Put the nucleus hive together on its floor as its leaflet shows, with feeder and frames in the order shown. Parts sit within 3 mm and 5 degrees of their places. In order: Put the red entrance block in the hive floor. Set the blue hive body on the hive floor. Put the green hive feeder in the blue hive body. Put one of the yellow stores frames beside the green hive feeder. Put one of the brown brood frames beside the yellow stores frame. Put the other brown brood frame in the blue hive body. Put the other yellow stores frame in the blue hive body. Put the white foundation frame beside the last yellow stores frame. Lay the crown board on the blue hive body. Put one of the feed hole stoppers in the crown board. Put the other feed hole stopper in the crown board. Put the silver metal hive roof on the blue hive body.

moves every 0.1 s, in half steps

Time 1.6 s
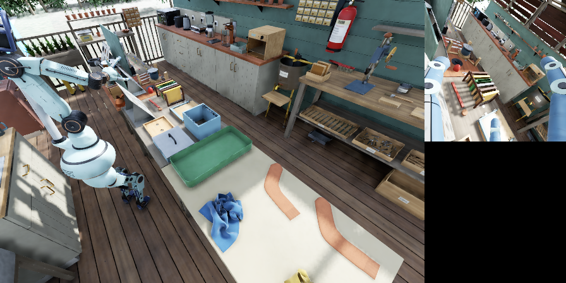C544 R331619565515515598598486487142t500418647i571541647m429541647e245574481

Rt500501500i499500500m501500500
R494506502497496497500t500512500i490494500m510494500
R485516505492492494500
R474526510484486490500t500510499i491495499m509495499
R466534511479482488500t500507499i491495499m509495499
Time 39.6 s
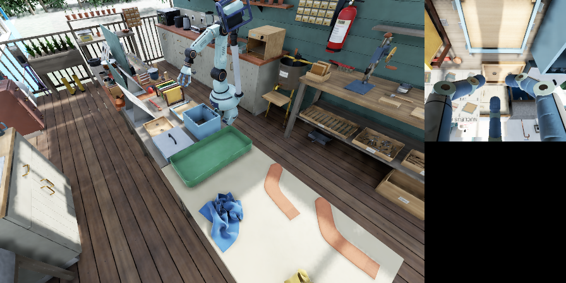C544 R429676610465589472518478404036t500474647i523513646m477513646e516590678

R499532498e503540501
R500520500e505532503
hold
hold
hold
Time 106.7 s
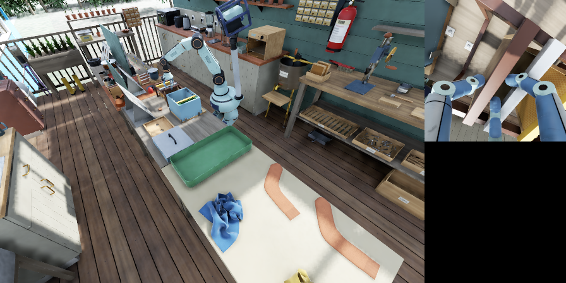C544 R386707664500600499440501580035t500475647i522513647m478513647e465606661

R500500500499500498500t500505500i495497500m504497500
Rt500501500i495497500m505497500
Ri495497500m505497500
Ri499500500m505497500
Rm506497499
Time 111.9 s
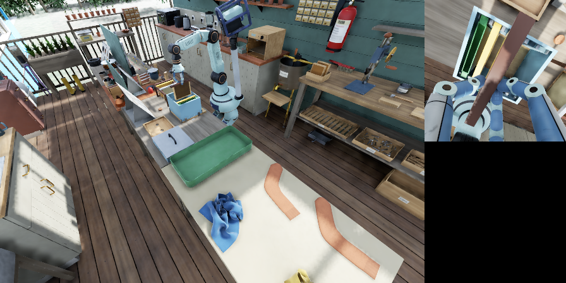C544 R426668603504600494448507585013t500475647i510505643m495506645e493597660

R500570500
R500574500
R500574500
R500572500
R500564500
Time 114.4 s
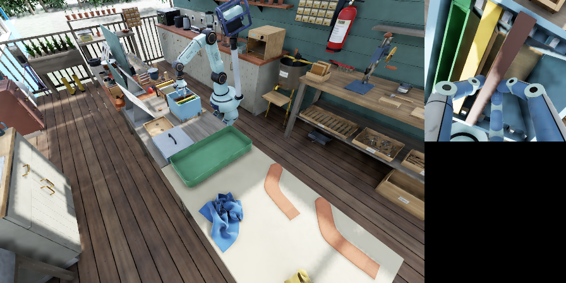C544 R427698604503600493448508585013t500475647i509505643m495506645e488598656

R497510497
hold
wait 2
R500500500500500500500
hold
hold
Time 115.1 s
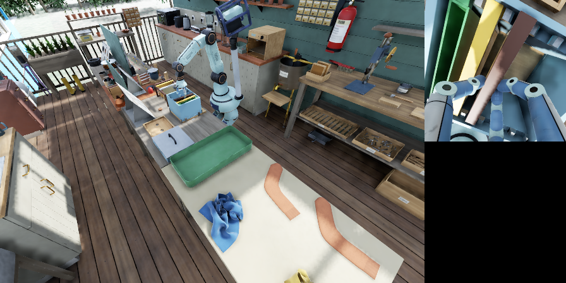C544 R427699604503600493447508585013t500475647i510505643m495506645e488598656

hold
R500500500
hold
hold
hold
Rt500513495i500496500m503492497
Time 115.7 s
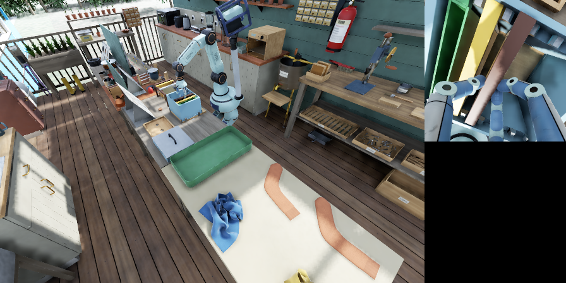C544 R427699604503600493448508585013t500475647i510505643m495506645e488598656

Rt500504499i500499500m501497499
Rt500499500i501500500m499500500
Rt500497500i503501500m497501500
Rt500495499i506503500m493503500
Rt500495499i510506502m482507501
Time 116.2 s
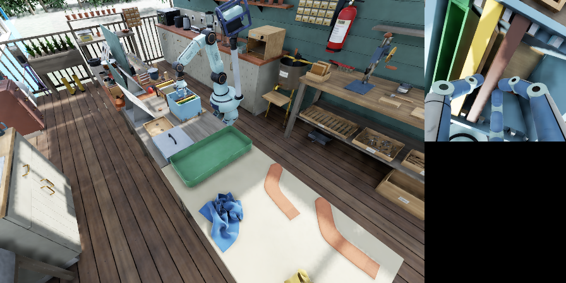C544 R427699604503600493448508585023t500470647i514508644m491509645e488598656

Rt500497499i509505502m485506501
Rt500501500i507504502m489504501
Rm496501501
hold
Rt500503501i501501501
Rt500503500
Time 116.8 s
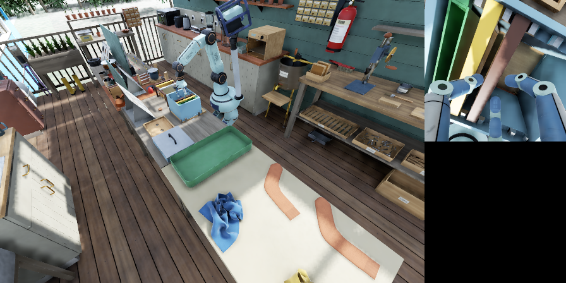C544 R427699604503600493448508585038t500471647i522513646m477513646e488598656

hold
R498496501
R496478501
R490462507501500502500t500499500i501501500m499500500
R480462523500500506500t500499500
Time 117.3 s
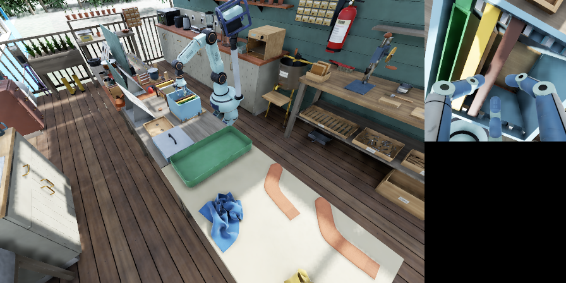C544 R426696604503600493448507585037t500473646i523513647m477513646e489598657

R470468539501498508500
R458468558502494512500
R449468571501494516500
R445470578502494518500
R442474582502494518500
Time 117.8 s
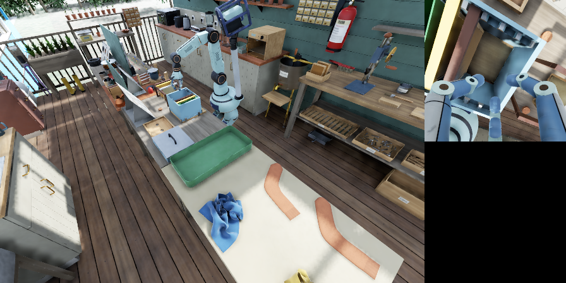C544 R414686621491599493444501583039t500472647i524514647m477513646e495596661

R442480582503496516500
R440486582504496513500
R441494584506498513500
R439500585508500512500
R439502585507500510500
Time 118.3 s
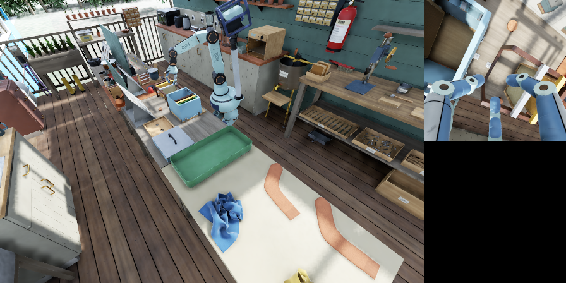C544 R398683644480598496442491581039t500472646i524514647m477513646e494597660

R441506584507500508500
R441508584507500510500
R439506587507500510500
R439506587506500511500
R439506585506500511500
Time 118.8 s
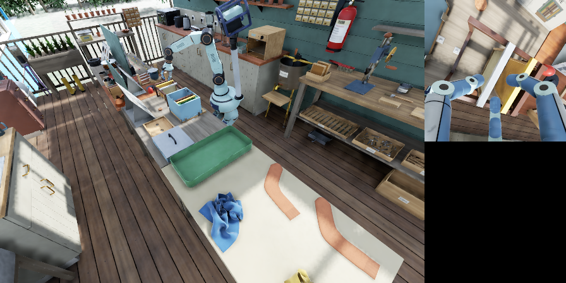C544 R382684667472596500442483580039t500472646i524514647m477513646e484599660

R439506585507500508500
R443506583507502508500
R444506581507502508500
R450504573505500509500
R459504557504500507500
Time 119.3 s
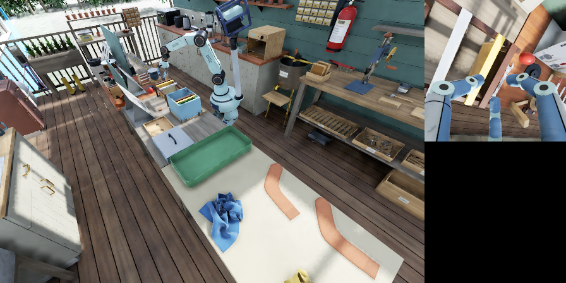C544 R367685689465594504444476579039t500472646i524514647m477513646e471603665

R471504541504500507500
R485502519
hold
hold
hold
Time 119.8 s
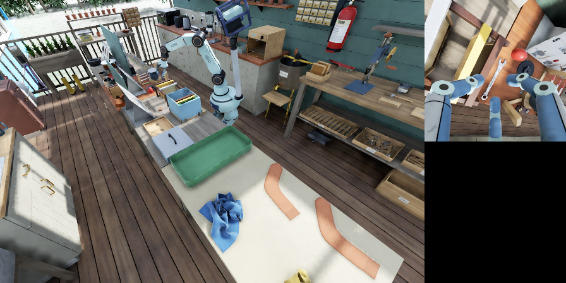C544 R363686695463593506444473578039t500472646i524514647m477513646e468604667

hold
R496510501499500492500
R495520504497500484500
R492530507495502478500
R492534509495502472500
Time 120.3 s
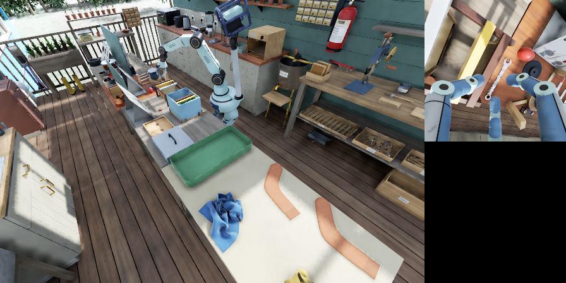C544 R363689696472596504442480579039t500472646i524514647m477513646e462607669

R492540509495500470500
R490542509495500470500
R492540509493500473500
R493536504495500478500
R495532504498500486500
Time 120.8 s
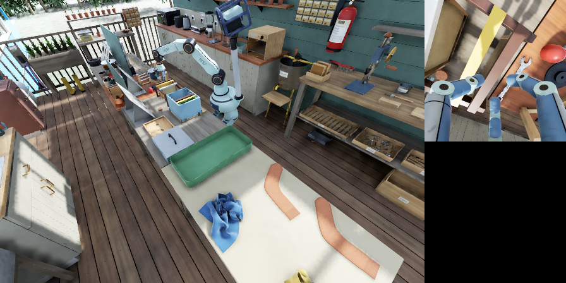C544 R361700698498600499440499580039t500472646i524514647m477513646e445618675

R498530501499500492500
R500528500
R500526500
R500516500
hold
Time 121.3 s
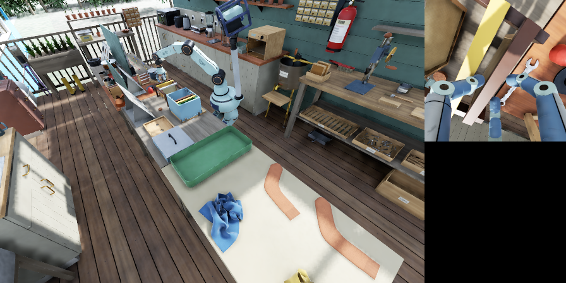C544 R361707698501600499440502580038t500473646i524514647m477513646e442621675

hold
R500500500t500504501i495497500m504498500
hold
Rt500505500i495497500m504498500
Rt500501500i495497500m504498500
Ri495497500m504498500
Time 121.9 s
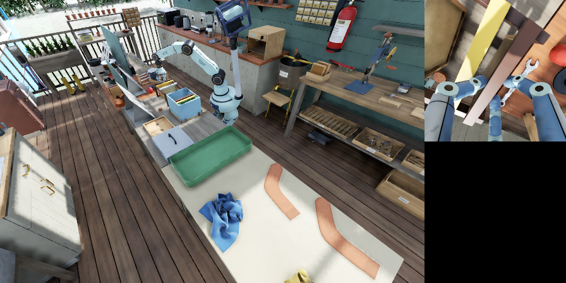C544 R361707698501600499440502580029t500477647i519511647m481511647e442621675

Ri495497500m504497500
Ri495496499m500499500
Ri494496499m499500500
Ri494496499
Rt500501499i495496499
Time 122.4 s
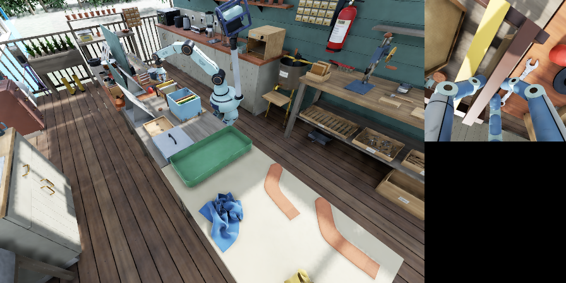C544 R361707698501600499440502580024t500476647i512509648m482510647e442621675

Ri495495499
Ri495495499
Ri495495499
Ri494495499
Rt500504499i495495497m504498499
